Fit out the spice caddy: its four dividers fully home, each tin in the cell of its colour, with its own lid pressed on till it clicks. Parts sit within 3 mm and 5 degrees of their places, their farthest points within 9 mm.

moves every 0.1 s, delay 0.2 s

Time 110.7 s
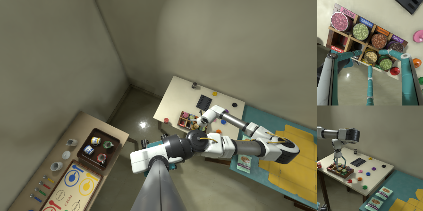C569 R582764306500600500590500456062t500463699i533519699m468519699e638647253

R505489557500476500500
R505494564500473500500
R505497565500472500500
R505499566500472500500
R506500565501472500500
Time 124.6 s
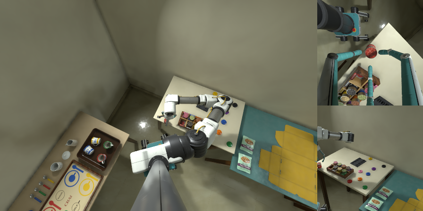C569 R517761319501600500524500597061t500463699i532519699m468519699e605684326

hold
hold
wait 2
R500499499
hold
R500500499
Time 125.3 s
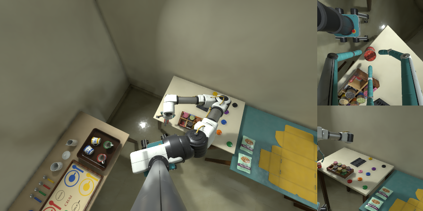C569 R516762319500600500524500597061t500463699i532519699m468519699e604686327

hold
hold
R500506499t500505500i496498500m504497500
R500512499
R500517499499501500500t500505500i496497500m504498500
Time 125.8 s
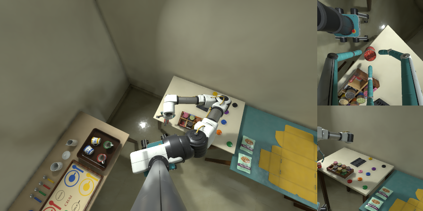C569 R516762319500600500524500597061t500463699i532519699m468519699e604686327

R500517499t500505500i496497500m504498500
R499513499t500505500m504498500
R499508499t500505500i496498500m504498500
R499504499t500505500i496498500m504498500
R499503499t500501500i501500500m504498500
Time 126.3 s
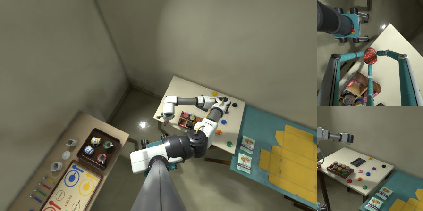C569 R516769319500600499525501597044t500472699i525515699m475514699e604688325

R499501499t500503499i497498499m503498499
R500497499t500508498i489494497m510494497
R504487498t500513496i482490495m516491495
R511475497t500514496i482490495m517490495
R527468496i483489495
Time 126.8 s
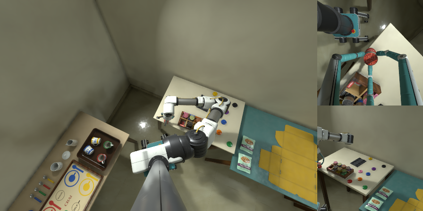C569 R516770319500600499525501597040t500475699i524514699m477513699e604688325

R543466495t500512497
R556470494
R561475493
R563480493
R562484494
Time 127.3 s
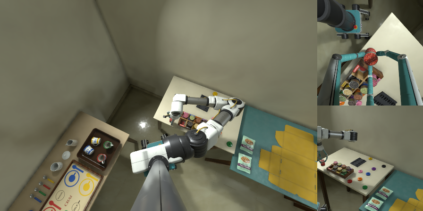C569 R529759318500600500525501597039t500476699i524514699m478513699e617676317

R553491495
R540499496
R522502497
R510502498500500499500i482489495m517491495
hold
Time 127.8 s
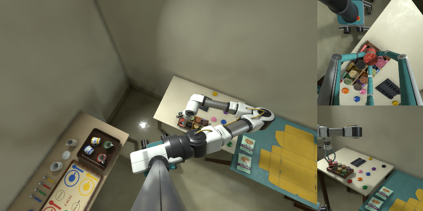C569 R553754316500600499525501597039t500476699i524514699m478513699e633655293

hold
hold
R498504499
R498511498501500500500
R498521498
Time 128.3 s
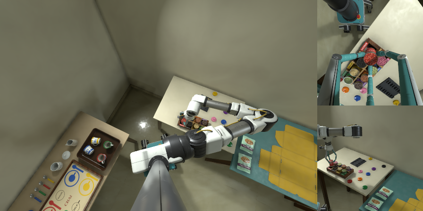C569 R555754316500600499525501597039t500476699i524514699m478513699e634653290

R499527498
R499528498
R499524499
R499517499
R499510499
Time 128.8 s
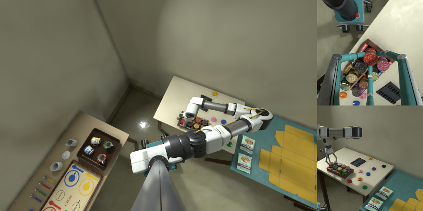C569 R555764316500600500525500597039t500476699i524514699m478513699e633656293

hold
R499501499
Rm518492494
hold
hold
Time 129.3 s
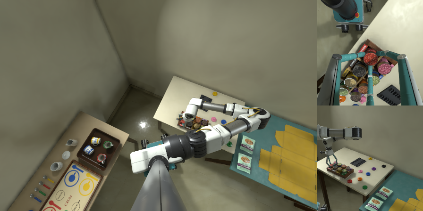C569 R555768316500600500525500597039t500476699i524514699m478513699e632658294

R499500499t500506499i490495498m509496498
R499501499t500501500i499500500m499500500
Rt500499500i501501500
R499499499t500498500i501501500m499500500
R499496499t500498500i501501500m499501500
R499492499t500498500i502501500m498501500
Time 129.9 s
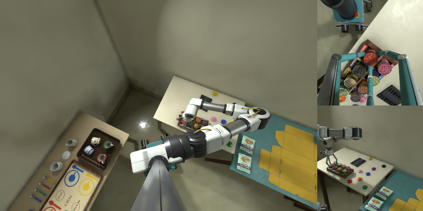C569 R555768316500600500525500597043t500474699i526515699m476514699e632659294

R499486499t500491500i507504500m493504500
R499482499t500491500i506503500m493504500
R499484498
hold
Rm499500500
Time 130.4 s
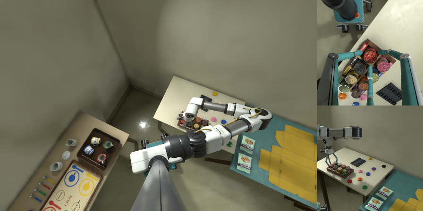C569 R555764316500600500525500597060t500464699i532519699m469518699e633657293

hold
Rt500499500
hold
R504494500500501500500t500505500i495497500m504497500
R512485501500504500500t500511500i490494500m509494500
R528480503500508500500t500511500i490494500m510494500
R546483504500514500500t500504500i494496499m506497499
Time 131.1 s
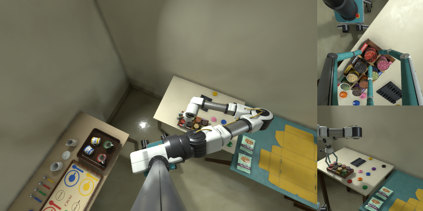C569 R555762316500600500525500597061t500463699i532519699m468519699e633656292

R561490505500518500500t500520494i474485490m526485491e509452443
R568497506500520500500t500503500i498499500m502499500
R569501507500520500500t500513497i485491496m515491496
R570504507500520500500t500492504i512507505m489507505
R570505507501520500500t500493502
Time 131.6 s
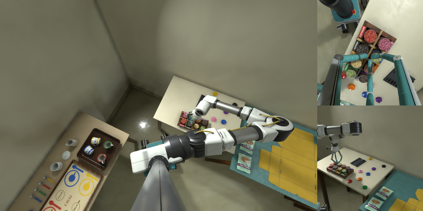C569 R571757318500600500541500591010t500485696i508504694m491505695e637640275

R570505507501521500500e497482474
R570506507501521499500e498490480
R569508508500521499500m499500500e500496485
R568512508500520499500
R566517508500519500500
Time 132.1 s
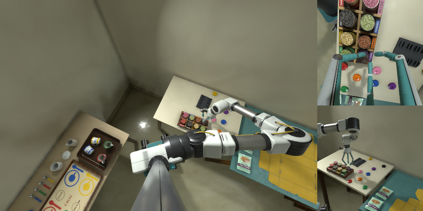C569 R601759322500600500566500575032t500477699i519511700m481511700e636629261

R556523506501516500500
R540528504501512499500
R523525502501507499500
R509516501500503499500
hold
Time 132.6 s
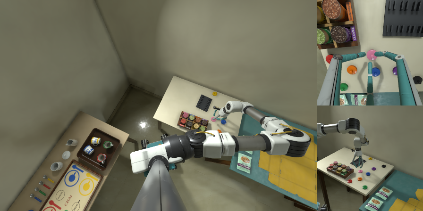C569 R629767325499600500585501553033t500477699i520511700m481511700e636631262

hold
R498499499
hold
hold
hold
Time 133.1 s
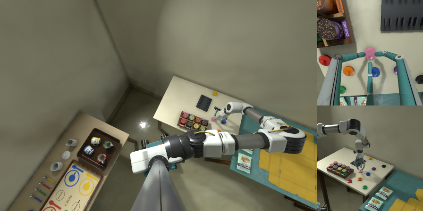C569 R632772325500600500586500551033t500477699i520511700m481511700e636633264

R498498500
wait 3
R498506499t500502501i497499500m503498500
R498512498500501500500t500504501i495497500m505497500
R498516498t500505500m505497500
R498514499t500506500i495497500m505497500
R498510499t500506500i495497500m505497500
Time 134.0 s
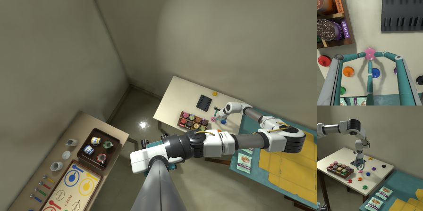C569 R632774325500600500586500551027t500479700i517510700m483510700e637634265

R499506500t500506500i495497500m505497500
R499503499t500506500i495497500m505497500
R499502499t500506500i495497500m505497500
Rt500505498i493496497m507496497
R498499499t500509496i487492494m513492494
